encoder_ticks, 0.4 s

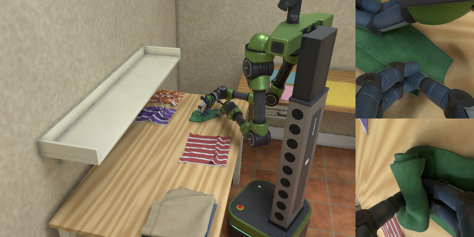R joints -13 9 81 89 -68 90, 538 93 32, 11 74 -66, -10 -65 -75, 6, tips 0 -11 144, 12 11 145, -12 12 145. L joints -33 -18 113 37 -27 98, 470 -22 22, 72 -16 -68, 11 -93 34, 0, tips 0 -1 142, 12 -2 145, -12 -2 145. Torso joints 588. Base. Camera -659 1669 1182, 57 -64 -51, -76 -65 -2
1896,2148,2970,3057,1274,3075,6,0,-11,144,12,11,145,-12,12,145,1677,1839,3329,2465,1737,3167,0,0,-1,142,12,-2,145,-12,-2,145,588,0,0,2048

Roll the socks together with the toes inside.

1879,2169,2942,3061,1274,3066,0,0,-4,141,12,6,143,-12,8,143,1677,1839,3328,2466,1738,3166,0,0,-18,131,12,13,137,-12,13,137,588,0,0,2048
